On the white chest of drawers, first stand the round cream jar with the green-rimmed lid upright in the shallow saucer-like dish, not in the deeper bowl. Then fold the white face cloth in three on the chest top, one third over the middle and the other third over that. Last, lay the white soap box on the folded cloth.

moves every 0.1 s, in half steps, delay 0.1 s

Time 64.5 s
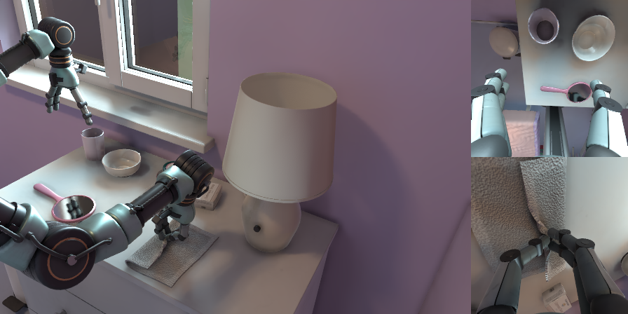C531 R468672438472594517420467550000t500492645i512505648m488505647e436618365 L387630515500600500588500452126t500575645i512426647m488426647e338592455

hold
R499498498t500512494i500489494m500491495
R500498497t500504497i500497496m500499497
R504494495t500495499i500507498m500507499
R507490492t500491501i500510499m500510500
R513486490t500490502i500510500m500511501
R514482489500502500500i500507501m500507501
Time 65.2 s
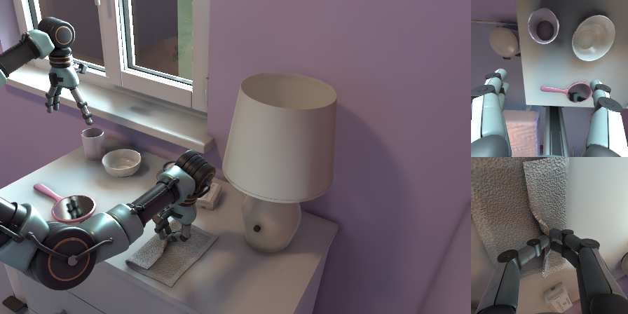C531 R470671436472594517420467550007t500487645i512512646m488511646e437617364 L387630515500600500588500452126t500575645i512426647m488426647e338592455

R513474487499520498500t500498500i500502500m500503500
R510466487496542498500
R509468485494568495500m500499500
R512474486492584493500
R511484484492592496500
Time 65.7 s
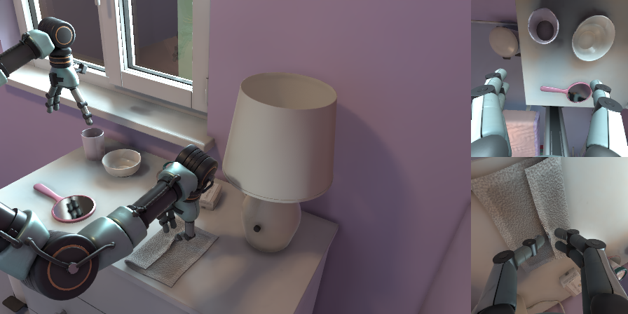C531 R474665433482596522442471576015t500483645i512516646m488516646e439617354 L387630515500600500587500452126t500575645i512426647m488426647e338592455

R512486486490596497500
R511490489490596500500
R511492489488594501500
R510496490490594503500
R508496491490594503500
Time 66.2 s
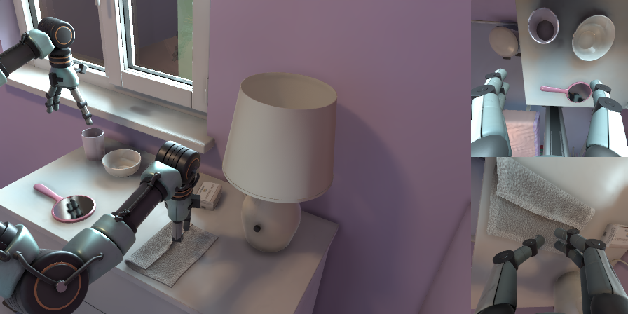C531 R478663430502598519521481596015t500483645i512516646m488515647e437618351 L387630515500600500588500452126t500575645i512426647m488426647e338592455

R508496491490594503500
R510496490490596503500
R510498490492596506500
R511498489496594508500
R511498489499592511500
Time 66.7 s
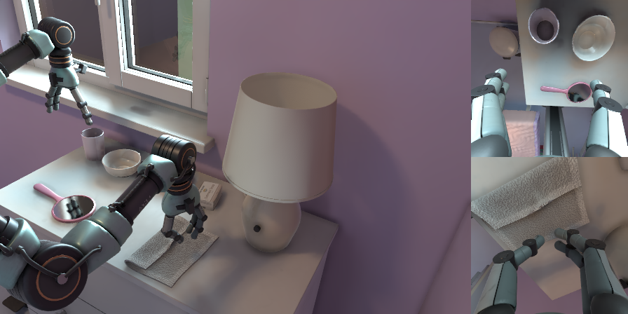C531 R482662428509599506587490548015t500483645i512516646m488515647e436619358 L387630515500600500588500452126t500575645i512426647m488426647e338592455

R511498489499594511500
R513496490500594510500
R510496490500592510500
R508496491499576508500
R507498492499558506500
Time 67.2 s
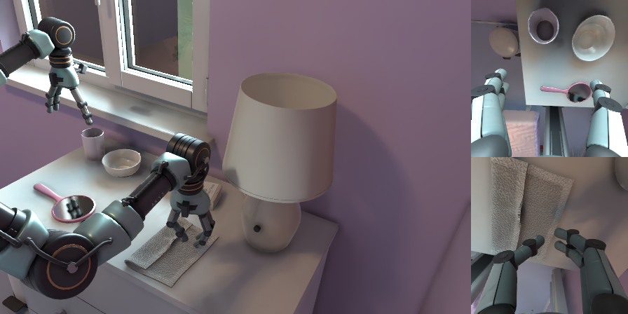C531 R485662425501600501595499468015t500483645i512516646m488515647e439616360 L387630515500600500587500452126t500575645i512426647m488426647e338592455

R502498496500534503500
R500496497501516502500
hold
hold
hold
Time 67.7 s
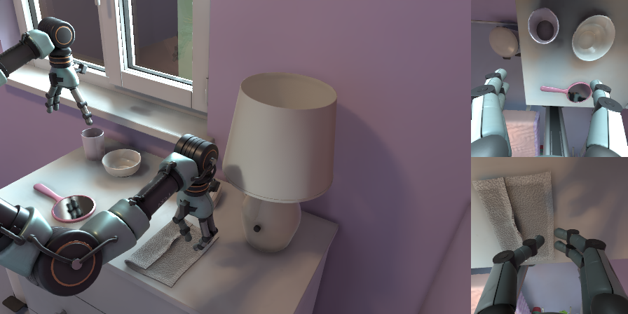C531 R486662424499600501585502447015t500483645i512516646m488515647e440615359 L387630515500600500588500452126t500575645i512426647m488426647e338592455

R496518498
R493540498
R492550496
R495546496
R496538495
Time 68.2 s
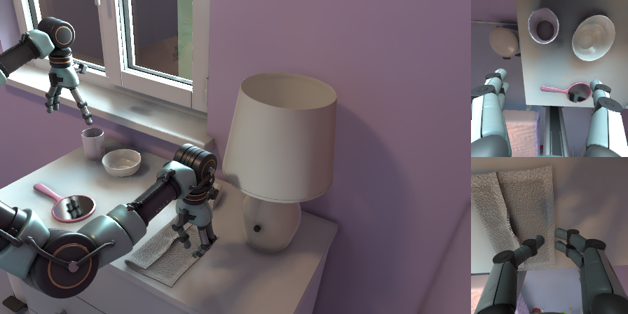C531 R486671424499600501585502448015t500483645i512516646m488515647e438617360 L387630515500600500588500452126t500575645i512426647m488426647e338592455

R496526498
R497512500
R497502500
hold
hold
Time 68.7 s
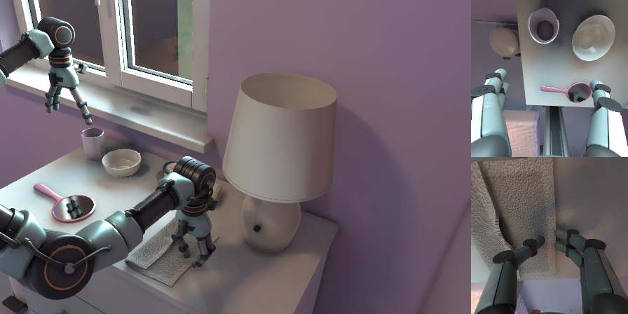C531 R485676424499600501585502448014t500484645i512516646m488515647e437618360 L387630515500600500588500452126t500575645i512426647m488426647e338592455

Rt500499501
R497500500
hold
R497502500
hold
Rt500498501
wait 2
Rt500504500i500496500m500495500
hold
R499502498t500505500m500495500
Rt500505500i500496500m500495500
Ri500496500m500495500
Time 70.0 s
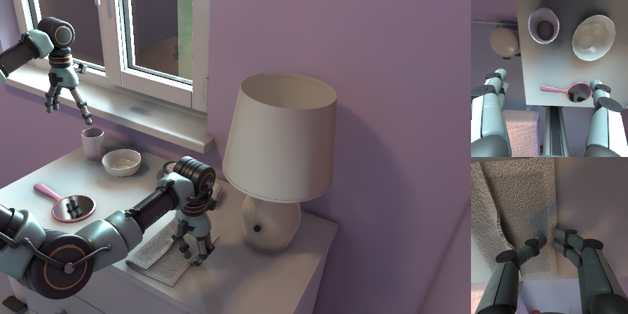C531 R485676424499600501585502448006t500488645i512512646m488511647e437618360 L387630515500600500588500452126t500575645i512426647m488426647e338592455

Rt500504500i500496500m500495500
Rt500504500i500496500m500494499
Rt500504500i500495500m500494499
Rt500499500i500495500m500494499
Ri500495500m500493500
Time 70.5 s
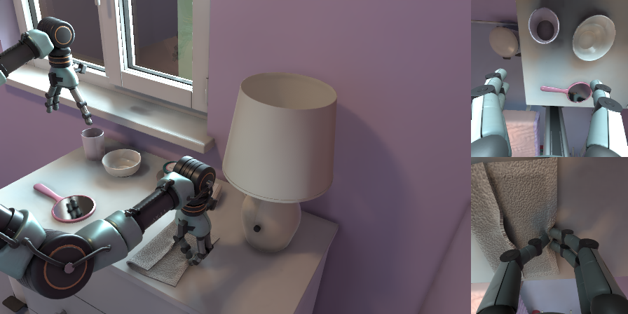C531 R485676424499600502585502448000t500491646i512508647m488507648e437618360 L387630515500600500588500452126t500575645i512426647m488426647e338592455

Ri500494499m500493499
Ri500494500
Rt500507498i500496498m500494497
R494502499t500513495i500492496m500491495
Rt500517492i500489494m500487493
hold
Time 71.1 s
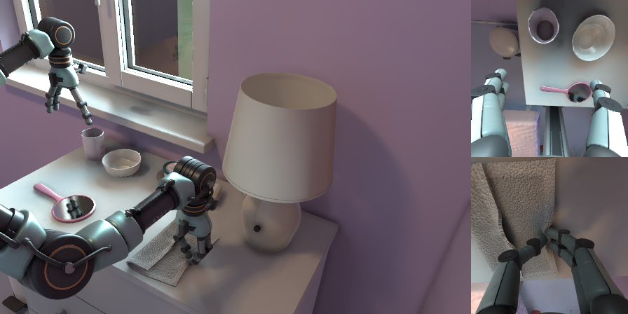C531 R485676424499600501585502448000t500490646i512504647m488504648e437618360 L387630515500600500588500452126t500575645i512426647m488426647e338592455

hold
hold
R494478499499500498500
R490456503496500498500
R479446512493498491500
R465452520491498485500
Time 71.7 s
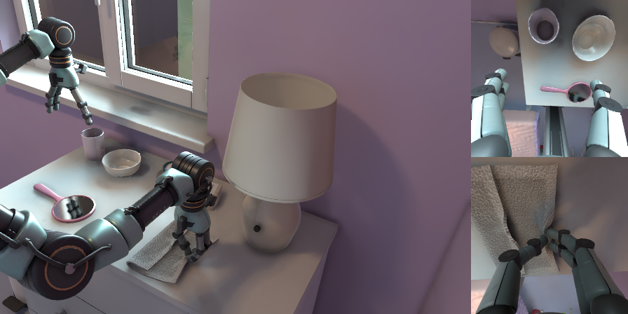C531 R484669425502600499586498448000t500490646i512504647m488504648e436618361 L387630515500600500588500452126t500575645i512426647m488426647e338592455

R454468523487500477500
R450484526484502472500
R449498529481500469500
R454506528481500469500
R454514526481500469500
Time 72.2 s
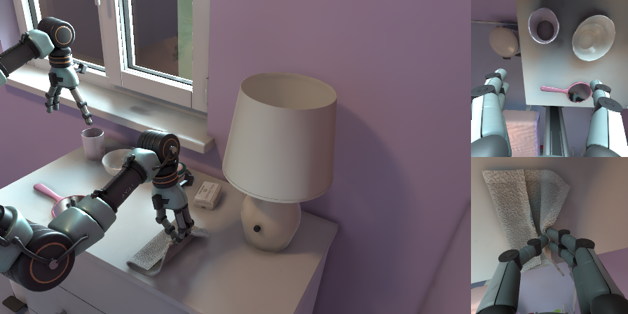C531 R474665431523596486583474450000t500490645i512504647m488504648e418625373 L387630515500600500587500452126t500575645i512426647m488426647e338592455

R454518523481500469500t500515493
R464516518483500475500
R473514514488500481500
R486508508493500488500
R491504502497500492500
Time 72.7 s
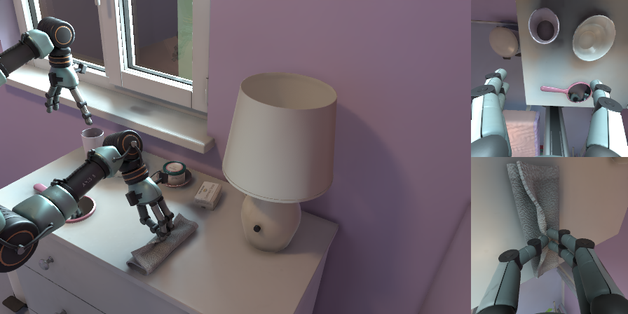C531 R465670436543586473574449456000t500490645i512504647m488504648e402626382 L387630515500600500587500452126t500575645i512426647m488426647e338592455

R497500500
hold
hold
hold
hold
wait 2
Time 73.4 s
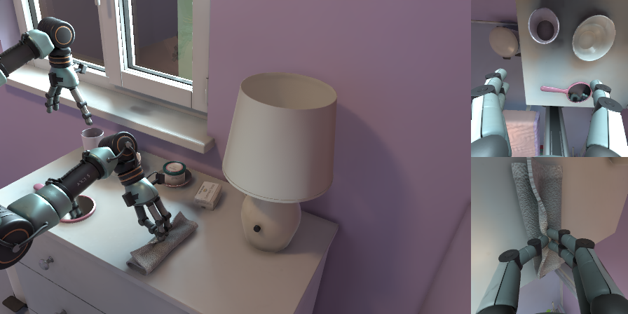C531 R465670436544586473573448456000t500490645i512504647m488504648e401626382 L387630515500600500588500452126t500575645i512426647m488426647e338592455

R497498500t500511495i500493496m500490495
R496496501t500492500i500513501m500511500
R491494502t500468502i500537502m500536501
R488492504t500458500i500545500m500540500
R483488508t500464500i500538499m500539499
R483482511
R498470520507496502500i500509498m500511498
